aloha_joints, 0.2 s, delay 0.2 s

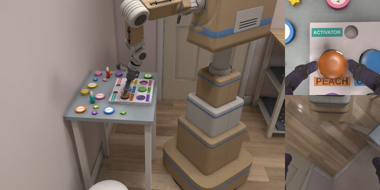R joints 118 -14 -90 89 -83 26 105, 283 28 1096, 0 0 -100, 0 100 0, 126, tips 0 -74 146, 0 74 147. L joints 56 103 -117 125 -19 -40 -126, 142 555 837, 20 27 -94, 80 -59 0, 42, tips 0 29 146, 0 -29 146. Torso joints 564. Base. Camera -893 1078 1559, 72 -44 -54, -53 -85 -2
[0.986, 1.795, -2.047, 2.181, -0.334, -0.701, -2.202, 0.33, 0.000, 0.029, 0.146, 0.000, -0.029, 0.146, 2.053, -0.244, -1.565, 1.562, -1.457, 0.458, 1.834, 1.00, 0.000, -0.074, 0.146, 0.000, 0.074, 0.147, 0.564, 0.000, 0.000, 0.000]

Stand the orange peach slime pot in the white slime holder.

[0.978, 1.774, -2.063, 2.156, -0.303, -0.695, -2.210, 0.21, 0.000, 0.017, 0.143, 0.000, -0.013, 0.142, 2.053, -0.245, -1.566, 1.560, -1.457, 0.458, 1.833, 1.00, 0.000, -0.074, 0.146, 0.000, 0.074, 0.147, 0.564, 0.000, 0.000, 0.000]
